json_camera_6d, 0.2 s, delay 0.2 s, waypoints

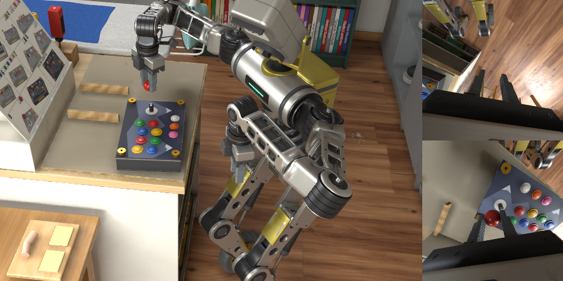R -196 -176 1826, -4 76 65, 64 52 -57, 33. L 68 86 1528, -4 76 65, 22 64 -74, 34. Base. Camera 2071, 4 -76 -65
{"right": {"position": [-0.196, -0.176, 1.826], "rotation": [0.765, -0.393, 0.509, 0.642, 0.518, -0.565], "gripper": 0.033}, "left": {"position": [0.068, 0.086, 1.528], "rotation": [0.974, -0.118, 0.194, 0.224, 0.639, -0.736], "gripper": 0.034}, "base": [0.000, 0.000, 0.000]}

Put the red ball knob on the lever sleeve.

{"right": {"position": [-0.188, -0.157, 1.814], "rotation": [0.604, -0.497, 0.623, 0.796, 0.416, -0.439], "gripper": 0.021}, "left": {"position": [0.069, 0.086, 1.528], "rotation": [0.972, -0.122, 0.199, 0.230, 0.639, -0.734], "gripper": 0.034}, "base": [0.000, 0.000, 0.000]}
